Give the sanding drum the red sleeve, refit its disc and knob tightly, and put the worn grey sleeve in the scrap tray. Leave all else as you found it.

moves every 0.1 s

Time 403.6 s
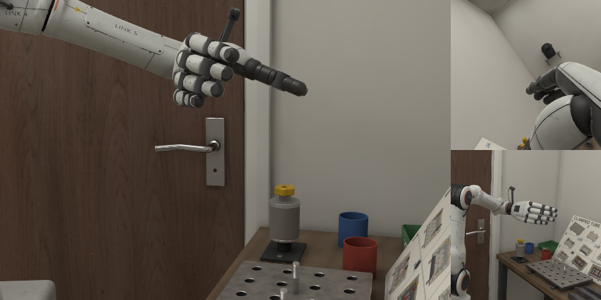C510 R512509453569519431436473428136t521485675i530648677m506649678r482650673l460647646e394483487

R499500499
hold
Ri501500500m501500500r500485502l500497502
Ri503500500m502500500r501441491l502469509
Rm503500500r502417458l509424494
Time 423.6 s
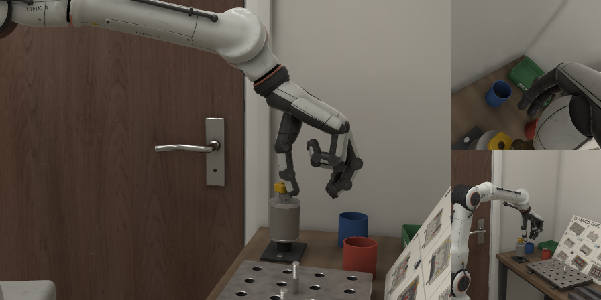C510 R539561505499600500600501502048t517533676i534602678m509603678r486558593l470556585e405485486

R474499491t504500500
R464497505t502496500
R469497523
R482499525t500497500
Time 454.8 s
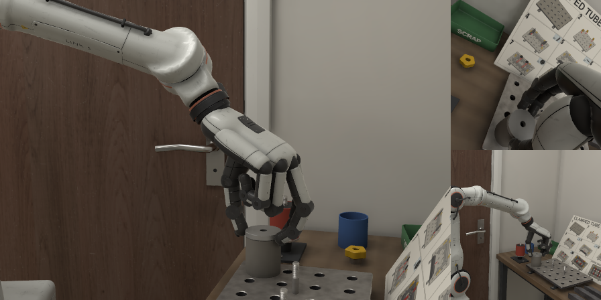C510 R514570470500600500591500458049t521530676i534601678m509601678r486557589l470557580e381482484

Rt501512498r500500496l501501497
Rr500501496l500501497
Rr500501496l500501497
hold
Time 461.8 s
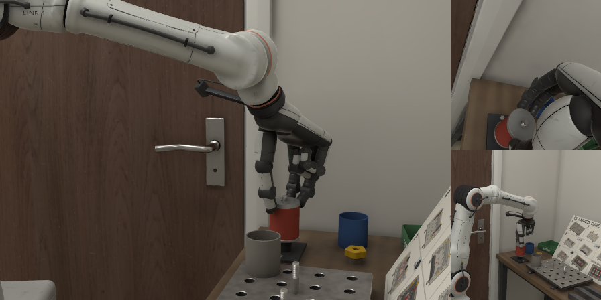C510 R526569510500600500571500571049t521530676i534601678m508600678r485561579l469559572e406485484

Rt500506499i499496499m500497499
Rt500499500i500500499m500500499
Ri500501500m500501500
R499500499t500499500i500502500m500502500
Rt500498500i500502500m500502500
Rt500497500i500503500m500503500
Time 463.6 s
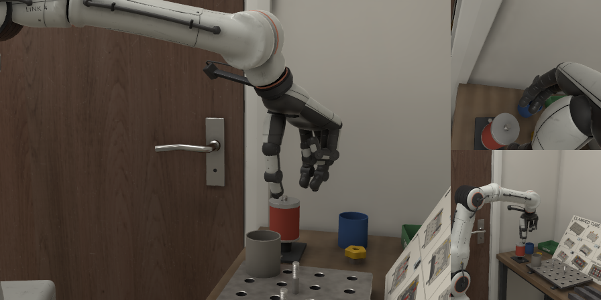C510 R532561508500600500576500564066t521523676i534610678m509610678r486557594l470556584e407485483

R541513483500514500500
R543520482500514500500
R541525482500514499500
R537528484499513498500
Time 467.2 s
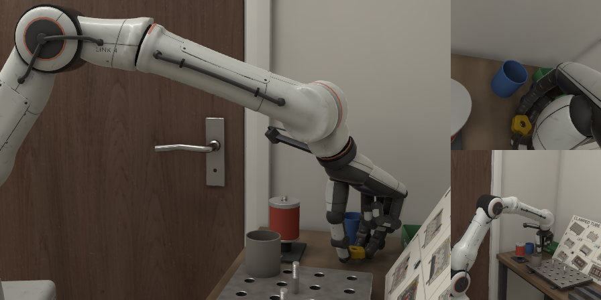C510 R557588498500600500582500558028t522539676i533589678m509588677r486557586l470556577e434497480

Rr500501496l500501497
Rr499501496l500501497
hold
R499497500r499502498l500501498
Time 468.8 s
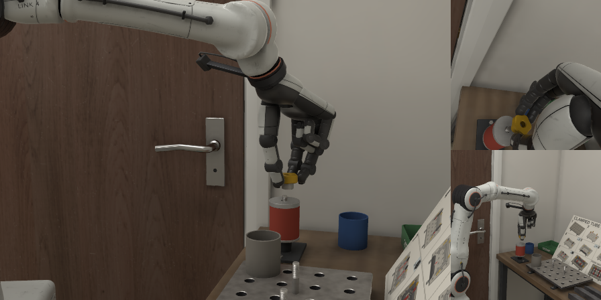C510 R527558510501600500574499568027t522539676i534588678m509587677r486561579l469559572e404484484

R492506503
R497502500500499501500t501517496i499491497m500493497
Rt501516496m500494497
hold
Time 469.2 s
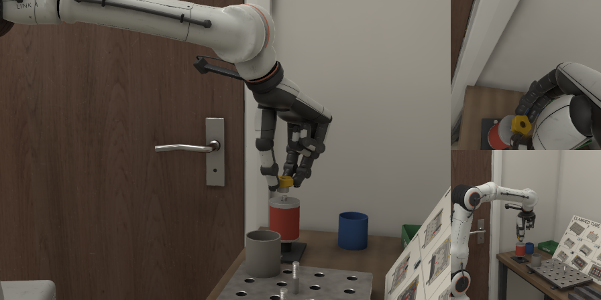C510 R526559510500600500573500568028t521539676i534588678m509587677r486561579l469559572e403484484

Ri498492498
R501502500
R502505501
R501506501
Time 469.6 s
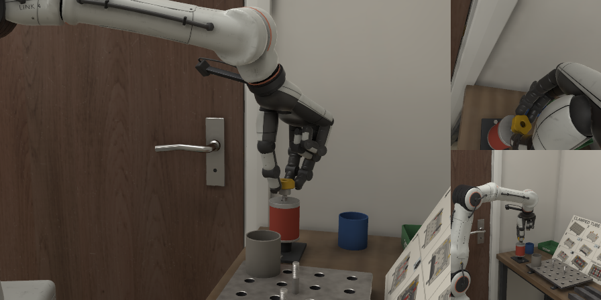C510 R527560511500600500573500569028t521539676i533589678m509588677r486561579l469559572e404484484

R499504500
R499503499500502500500
R499503499500506500500
R499501499500515499500t501518495i499490497m499493497
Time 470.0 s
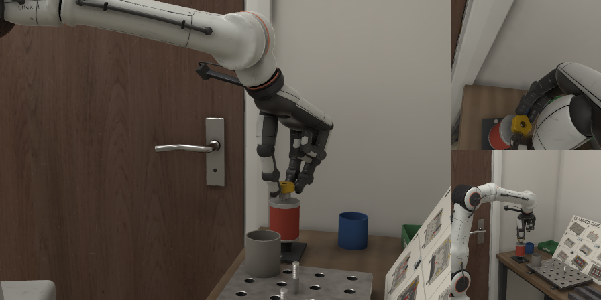C510 R527562511500600500577500563028t521539676i533588678m509587677r486561579l469559572e404484484

R499502499500524500500t502520495i498489497m499492497
R499502499499527500500t502523494m499491497
R499501499499526500500t502524493i498488496m500490496
R498501499499525500500
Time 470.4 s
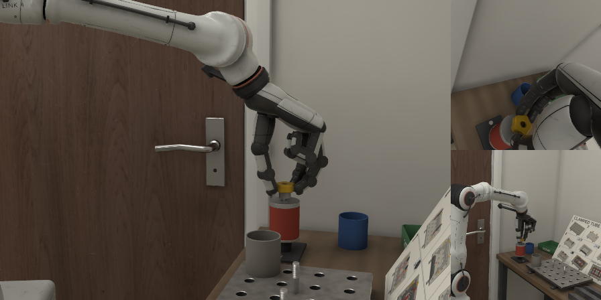C510 R527562510500600501596500529027t521539676i533588678m509587677r486561579l469559572e396483485

R498501499499525500500
R498501499499525500500
R498501500498525500500
R498501500498526500500
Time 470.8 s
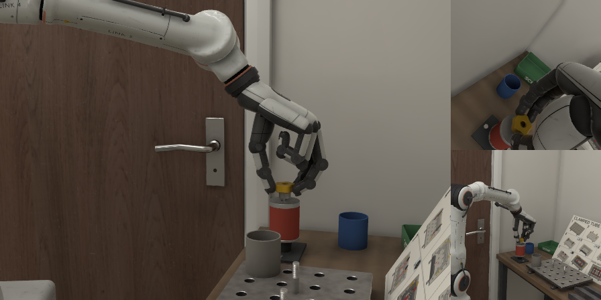C510 R527562510500600501600500492027t521539676i534588678m509587677r486561579l469559572e394483485

R498501500499529501500
R498500499499525501500
R499497500499513500500
R499496500
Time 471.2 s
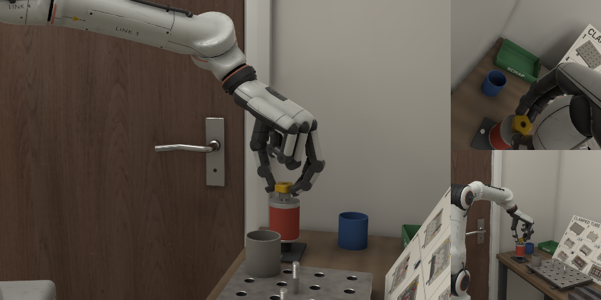C510 R527561510501600501593500464027t521539676i534588678m509588677r486561579l469559572e396483487

Rt504523493
hold
hold
Rt502513497i499493498m500494498
Rt500501500i500499500m500499500
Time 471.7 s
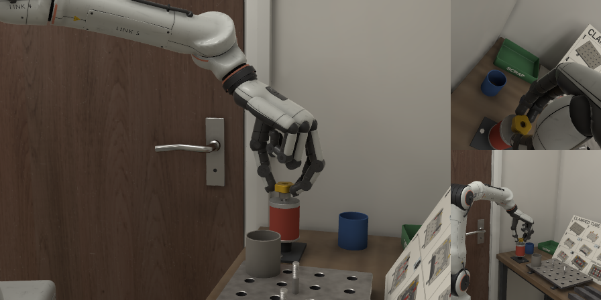C510 R527561510500600500593500465028t521539676i534589678m509588677r486561579l469559572e396483487

Rt500499500i500501500m500501500
Rt500499500i500501500m500502500
Rt500499499i500502499m500502499
Rt500498500i500502500m500502500
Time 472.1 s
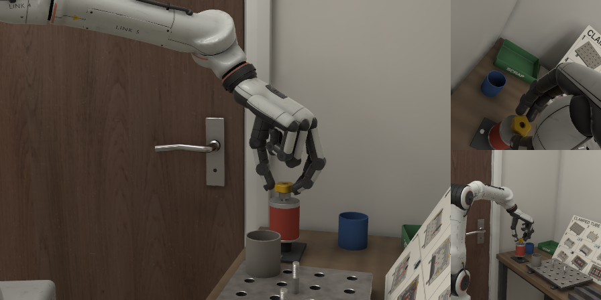C510 R527561510500600500593500465033t521537676i534591677m509591677r486561579l469559572e396483487

Rt500493500i500510500m500510500r500498503l500499502
Ri500510500m500511500r500497509l501497508
Rt500496500m500508500r500499507l501498505
Rr500499504l502497505
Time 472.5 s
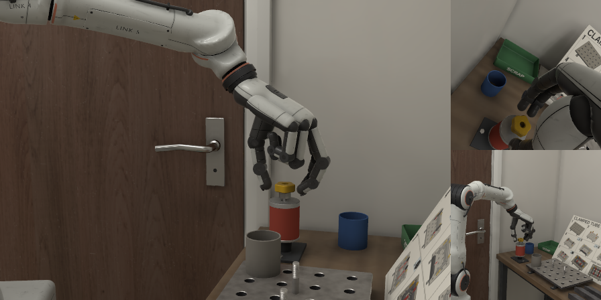C510 R527561510500600500593500465050t521530676i534601678m509602677r486558587l469557578e396483487

Rr500500503l501498504
R498500500
Rr500500503l500500503
R499500500r500500503
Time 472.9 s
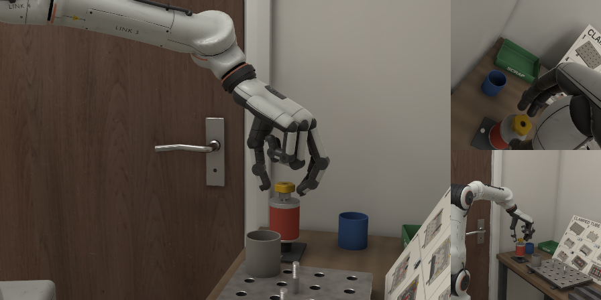C510 R526561511500600500593500464050t521530676i534601678m509602677r486558591l469555583e396483487

R499500500r500500503l501501502
hold
R503500499500497500500r500499502
R513500496500490500500r500499501
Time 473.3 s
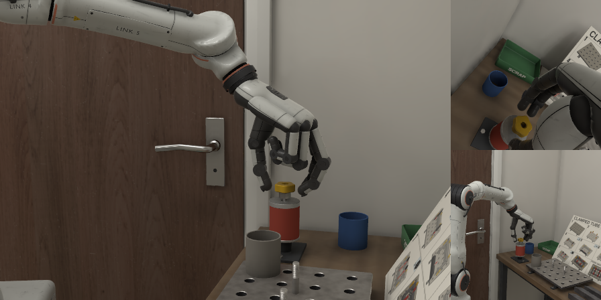C510 R528561511500600500595500468050t521530676i534601678m509602677r486557594l470556584e396483487

R517500498500485500500
R514499507500483500500
R510499512500484499500t501507500
R511499510501489499500t502511500
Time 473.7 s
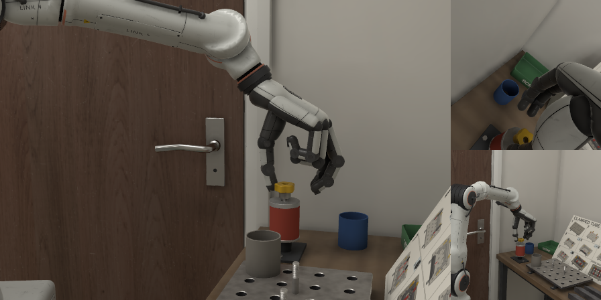C510 R533561514499600499600501491059t521522677i534601678m509602678r486557594l470556584e400484488

R512500504501493499500t501514499
R513500497t499515498
R512500490t496515498
R509499484t492513498
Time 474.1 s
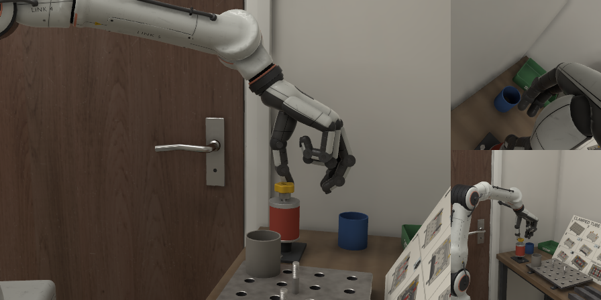C510 R538561514499600500600501495047t531534676i534601678m509602678r486557594l470556584e405485488

R503500481t490508499
R498500479t485502499
R492500482t487492501
R487501488t491486502
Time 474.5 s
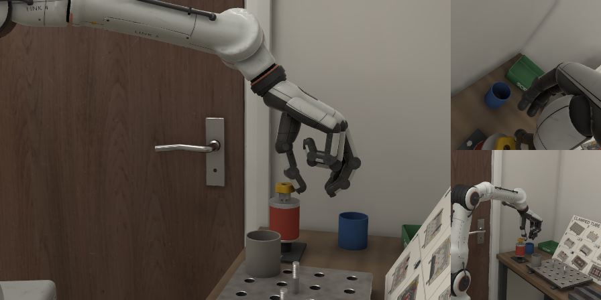C510 R538561506500600500600500495035t517545674i534601678m509602678r486557594l470556584e404484487

R485501495t496484503
R485501501t500483503
R487501508t504486502
R490500513t506490501
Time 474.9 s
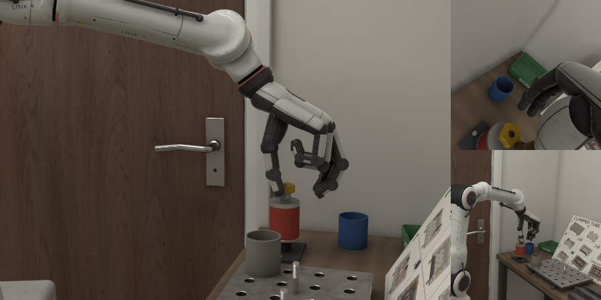C510 R532562507500600500600500495053t512527676i534601678m509602678r486557594l470556584e399483486

R495500516t509495501
R500500517t510500501
R505500514t510505500
R510500510t508509500
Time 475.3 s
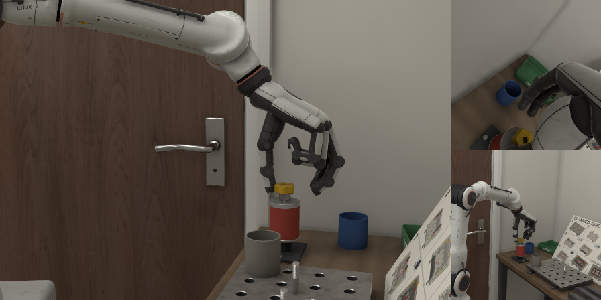C510 R533562514500600500600500495061t522519677i534601678m509602678r486557594l470556584e400484487

R512499504t505512499
R513499498t502514499
R511499492t499514498
R508499486t495513498
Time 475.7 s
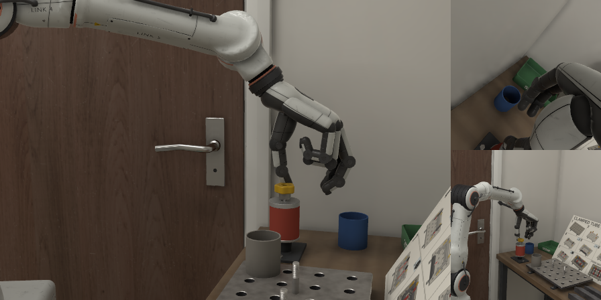C510 R538562514499600500600501495049t532531676i534601678m509602678r486557594l470556584e405485488

R503499482t491508499
R498500479
R493500481t485495501
R487502486t485487502
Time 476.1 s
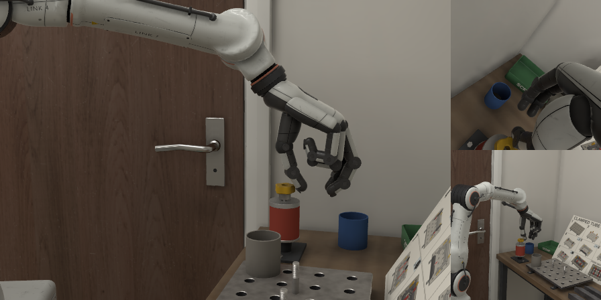C510 R538561507500600500600500495033t522548673i534601678m509602678r486557594l470556584e404484487

R484503494t489482503
R484503502t495480503
R487501508t501484502
R491500513t505489501
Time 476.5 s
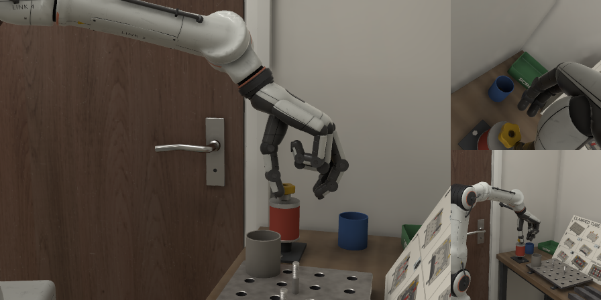C510 R532562507500600500600500495054t511526676i534601678m509602678r486557594l470556584e399483486

R495499516t508495501
R500500516t509501501
R505500514t509505501
R510500511t508509500
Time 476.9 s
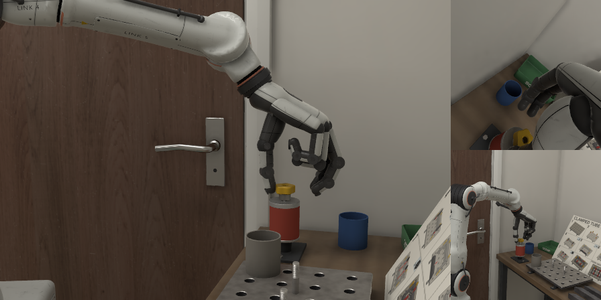C510 R533562514500600500600500495062t520519678i534601678m509602678r486557594l470556584e400484487

R512499504t506512499
R512500497t503514499
R511499491t499515499
R508499486t495514499
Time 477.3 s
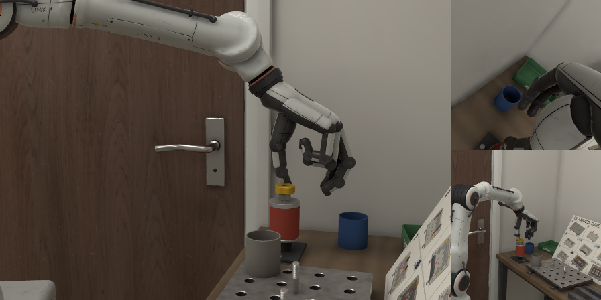C510 R538562514499600500600501495051t532529677i534601678m509602678r486557594l470556584e405485488

R504499482t491509499
R499500480500498499500
R494500480t485501499
R487501485500497500500t482491501
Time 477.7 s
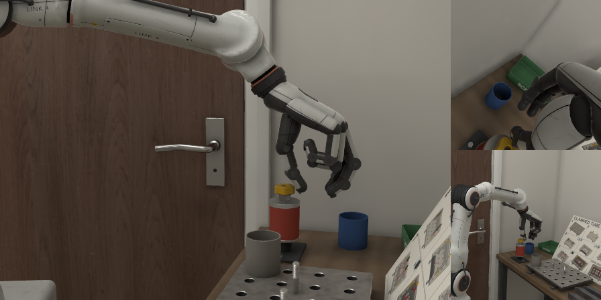C510 R538562507500600500600500496032t524548673i534601678m509602678r486557594l470556584e404484487

R484502494500497500500t487485502
R484502501499497500500t492481503
R487501508t499483502
R490501513500498501500t504487501
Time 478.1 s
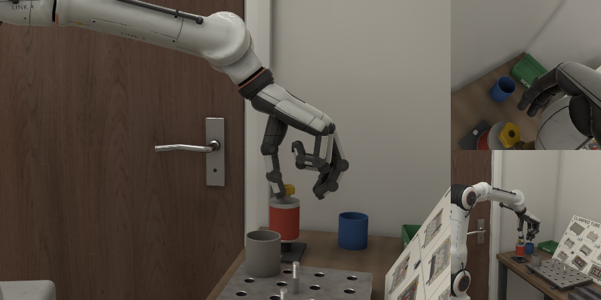C510 R532562508501600499600499499052t510528676i534601678m509602678r486557594l470556584e399483486

R489500513t507494501
R483499507501498500500t510498501
R481498502t509502501
Rt504505500
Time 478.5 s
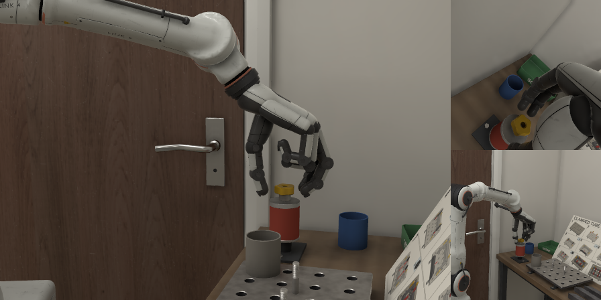C510 R526562511501600500600499502055t521525677i534601678m509602678r486557594l470556584e393483485

R497500500500500501500t501506500
hold
hold
R509499499500498500500t500501500
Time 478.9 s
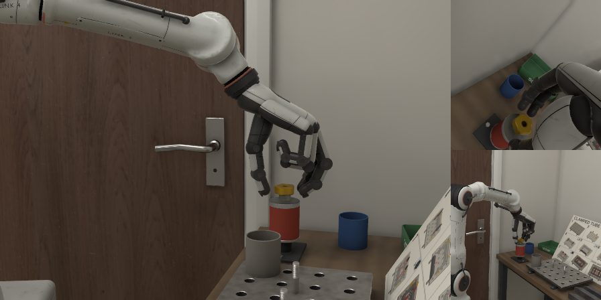C510 R527562511500600500600500502050t521530677i534601678m509602678r486557594l470556584e393483485

R518499501500496500500
R515500507500495500500
R508499513500495499500t501505499
R507500513501496499500t502511499
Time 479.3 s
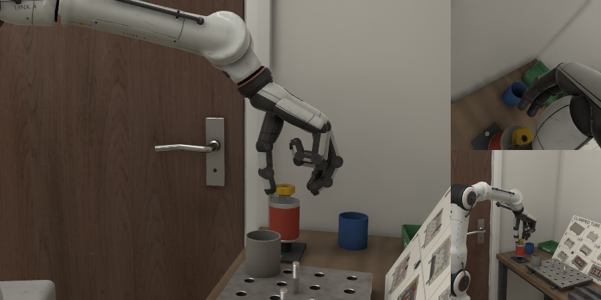C510 R532562514499600500600501510059t521521677i534601678m509602678r486557594l470556584e399483486

R510500510501496499500t502514499
R512500503500495499500t500515498
R513500498500495499500t498516498
R512499491500495499500t495514498
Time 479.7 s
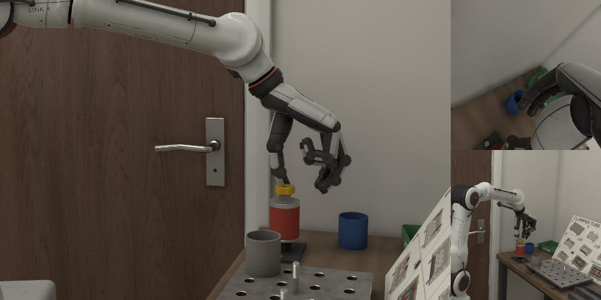C510 R537563517499600500599501516047t529533676i534601678m509602678r486557594l470556584e404484487

R509499486500495499500t492508499
R505499482500494499500t488505499
R499499482501494499500t487496500
R493501485501495500500t490489501
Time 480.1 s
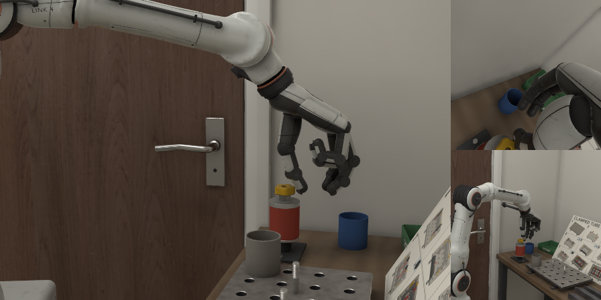C510 R539562510500600500597500523034t519546673i534601678m509602678r486557594l470556584e406485486

R489501489500495500500t494486502
R486501496500495500500t498484503
R485500501500495500500t502485503
R486500507500495500500t505488502
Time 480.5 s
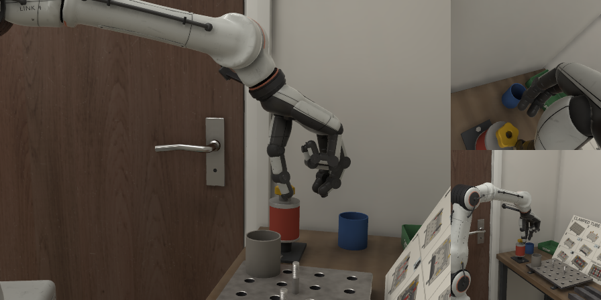C510 R534563509500600500595500530051t512530676i534601678m509602678r486557594l470556584e403484485

R487500512500496500500t507492501
R491500516500496500500t509497501
R495500517501496500500t510502501
R500499516501496500500t510507500
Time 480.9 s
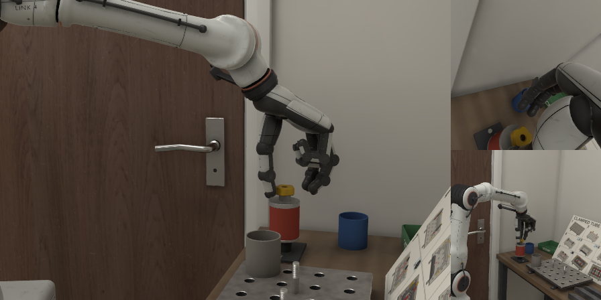C510 R531563515500600500593500536062t520519677i534601678m509602678r486557594l470556584e401484486

R504499514501496500500t507511500
R509499510500495500500t504514499
R511500504500495500500t500514499
R512499497501495500500t497513498
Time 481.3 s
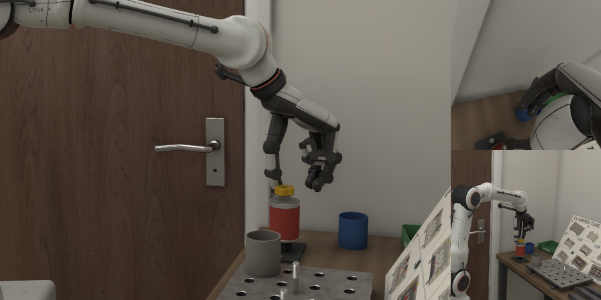C510 R534563519499600500590501543052t531528677i534601678m509602678r486557594l470556584e405485487

R512499491501495499500t493511498
R510499486500495499500t490508499
R507499482500495499500t487504500
R500501482500494499500t484495501
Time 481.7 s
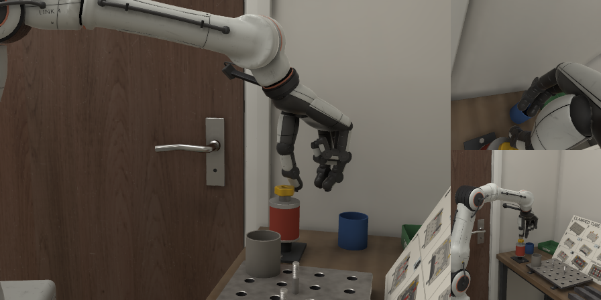C510 R538562515500600500588500548033t527548674i534601678m509602678r486557594l470556584e410486486

R494502484500494500500t485487502
R489503489500495500500t489482502
R486502492500495500500t496480503
R487500490500495500500t501485502
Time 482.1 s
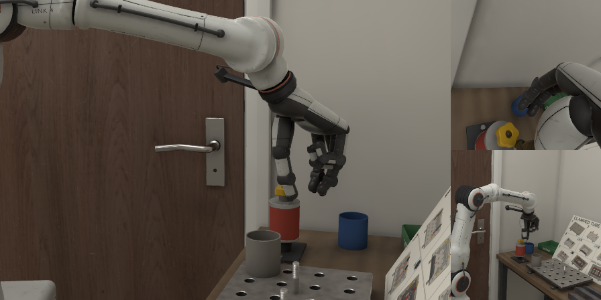C510 R534563510500600500583500555051t513530676i534601678m509602678r486557594l470556584e408485484

R489499486500495500500t504492501
R483499495501496500500t506501500
R477499508500495500500t506505500
R482498509500488500500
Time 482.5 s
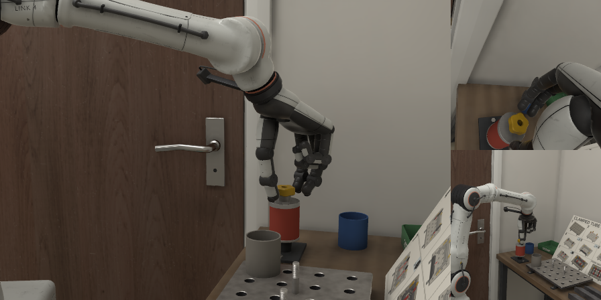C510 R527563510501600500578499562052t520529677i534601678m509602678r486557594l470556584e402484484

R493499503500482501500t502503500
R500500499500487501500
hold
R499499500501499501500
